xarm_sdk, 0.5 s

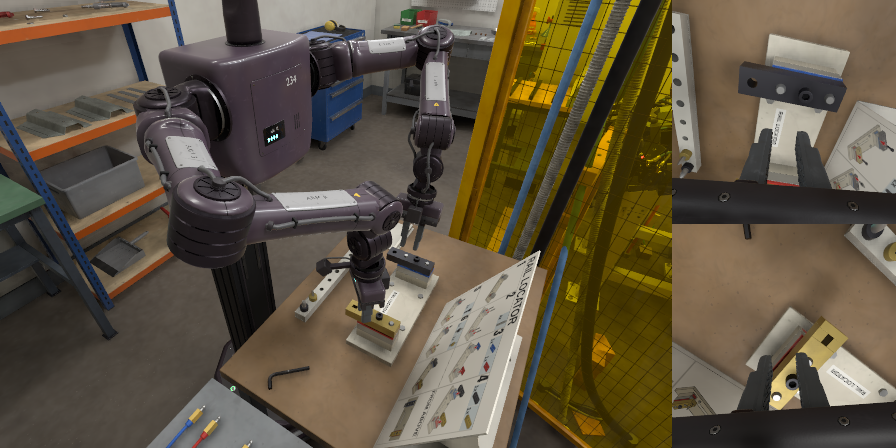R 424 -116 127, 0 0 -100, -69 72 0, 22. L 425 116 157, 0 -21 -98, 99 13 -3, 22. Base. Camera 657 -591 772, -43 67 -61, 84 54 0
right.set_servo_cartesian([424.0, -116.0, 126.6, 179.9, 0.2, -136.3])
right.set_gripper_position(172)
left.set_servo_cartesian([425.2, 116.2, 156.9, -178.5, 11.9, 97.7])
left.set_gripper_position(170)
base.move(0.0, 0.0, 0.0)

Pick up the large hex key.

right.set_servo_cartesian([392.2, -161.9, 103.1, 179.9, 0.2, -76.8])
left.set_servo_cartesian([400.7, 81.3, 191.4, -157.0, 18.5, 144.1])
base.move(-0.1, 0.0, 0.0)
